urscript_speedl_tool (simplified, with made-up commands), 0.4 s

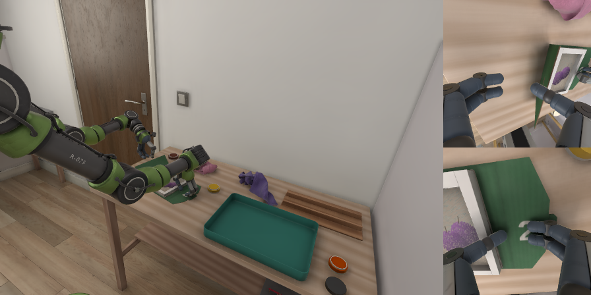R -132 650 911, -4 100 3, 79 4 -61, 30, tips 0 -24 130, 12 23 131, -12 23 131. L -348 584 1113, 30 93 -23, 73 -38 -57, 40, tips 0 29 130, 12 -28 130, -12 -28 131. Base. Camera 1412, 3 41 91, 100 -6 0

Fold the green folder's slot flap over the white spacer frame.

right: speedl(in_tool([0.000, -0.002, 0.000, 0.00, 0.00, 0.00]), a=5)
right: rq_move(192)
right: set_thumb([0.000, 0.000, 0.000])
right: set_index([0.000, 0.000, 0.000])
right: set_middle([0.000, 0.000, 0.000])
left: speedl(in_tool([0.005, -0.008, 0.034, 0.00, 0.00, 0.00]), a=5)
left: rq_move(175)
left: set_thumb([0.000, 0.000, 0.000])
left: set_index([0.000, 0.000, 0.000])
left: set_middle([0.000, 0.000, 0.000])
set_base([0.000, 0.000, 0.000])
